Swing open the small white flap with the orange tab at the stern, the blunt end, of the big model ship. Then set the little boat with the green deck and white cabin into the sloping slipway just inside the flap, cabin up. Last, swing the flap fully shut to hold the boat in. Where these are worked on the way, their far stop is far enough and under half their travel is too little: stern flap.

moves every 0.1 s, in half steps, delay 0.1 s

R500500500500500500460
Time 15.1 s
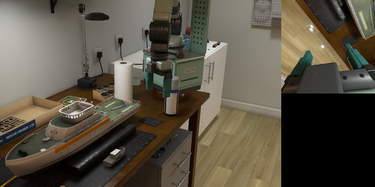C521 R519610539500600500442500582094e531497599

R496502504500498500460
R490504512500496502460
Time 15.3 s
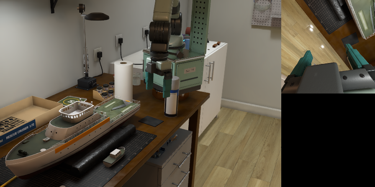C521 R518610539500600500442500582094e531497599

R478508526498494504500
R467514540496490504460
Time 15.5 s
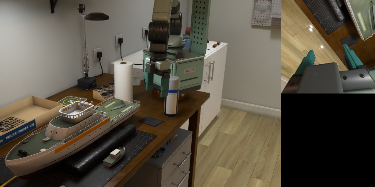C521 R517611541499600500441500580071e530497600

R455518553494484506460
R443522565494480508460
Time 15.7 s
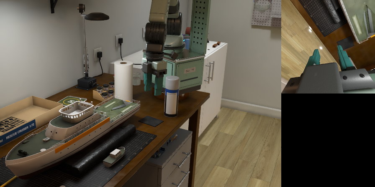C521 R513612546498600498437500578042e529496602

R437524573494480508465
R437524575494478508500
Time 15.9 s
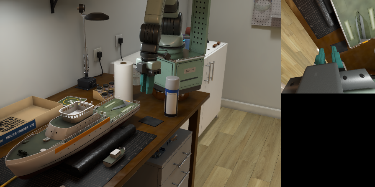C521 R506615553495600495431500573013e526494604

R439526573492478508500
R441530569492480506500
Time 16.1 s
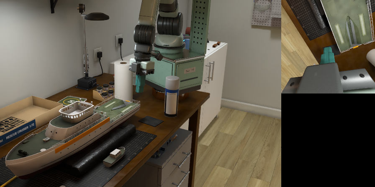C521 R500618561492599492425500567000e522492608

R447534565494482506500
R451538559494484506500
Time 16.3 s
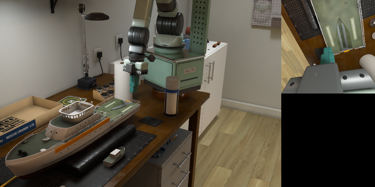C521 R493621569491599488421500561000e517491610

R457540551494486504500
R465538542496488504500
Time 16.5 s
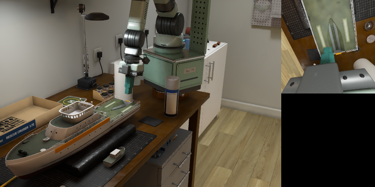C521 R488625575490598485417500556000e512492612

R474528530496490502500
R484520520498494502500
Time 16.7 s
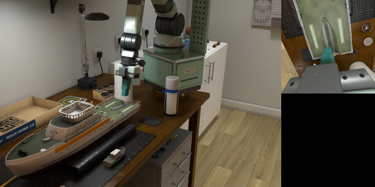C521 R485629579490598483415500553000e506494612

R492510510
hold
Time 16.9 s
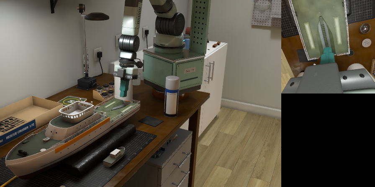C521 R484631580489598482414500551000e503496612

R498500502500500500500
hold
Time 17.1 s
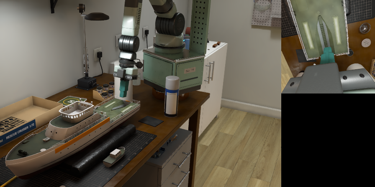C521 R483631581489598482414500551000e503496612

hold
R502504498
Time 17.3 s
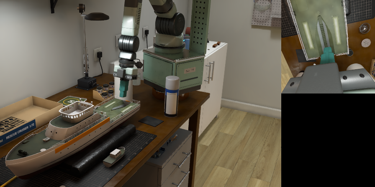C521 R483631581489598482414500551000e503496612

R506512498
R510522500
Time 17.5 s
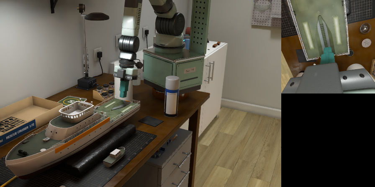C521 R484632581489598482414500551000e503496612

R512532502
R510534504
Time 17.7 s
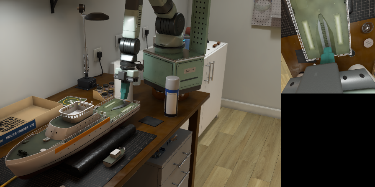C521 R485634581489598482414500551000e503498610

R508526508
R510518514
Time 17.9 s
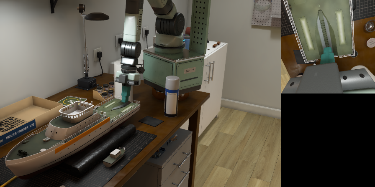C521 R486638581489598482414500551000e503500607

R514510522
R514506526
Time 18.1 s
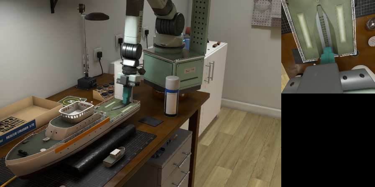C521 R487640583489598482414500551000e503502605

R516508526
R516512526
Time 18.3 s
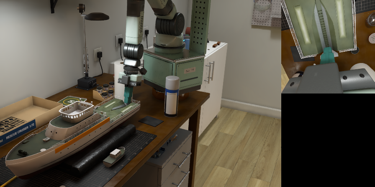C521 R488640586489598482414500551000e503502605

R516514526
R512516520
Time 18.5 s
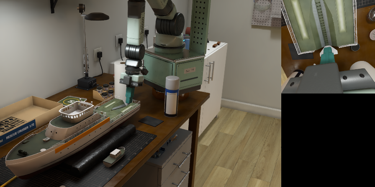C521 R490642589489598482414500551000e503503604

R508518512
R504516508
